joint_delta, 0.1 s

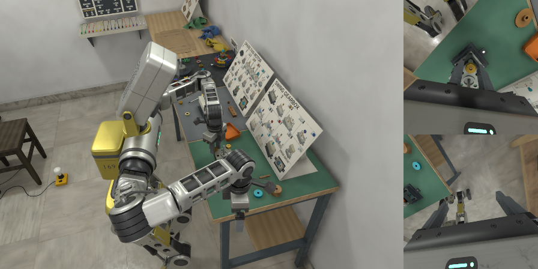R joints -19 128 34 105 -53 89 -147, 380 -309 292, 0 0 -100, 0 -100 0, 110. L joints 87 43 -83 128 -89 95 -134, 327 125 125, 0 0 -100, 63 78 0, 31. Torso joints 387. Base. Camera 309 -805 1055, -3 74 -67, 100 0 -5

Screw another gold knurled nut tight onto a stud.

L500500500500500500499505 B500500500
